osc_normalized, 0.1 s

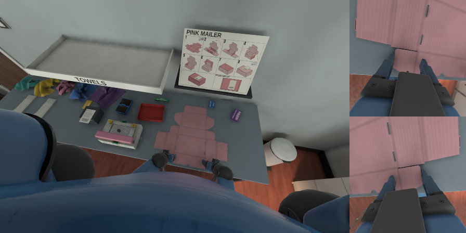R 291 -185 24, 37 14 -92, -1 -99 -15, 71. L 294 85 23, 36 -14 -92, -2 -99 14, 71. Base. Head 10 60. Camera 94 12 916, 49 9 -87, 17 -98 0

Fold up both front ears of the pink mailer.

[0.004, 0.025, 0.053, 0.039, 0.021, -0.012, -0.49, 0.003, -0.026, 0.053, -0.034, 0.023, 0.021, -0.49, 0.000, 0.000, 0.000, 0.000, 0.000]
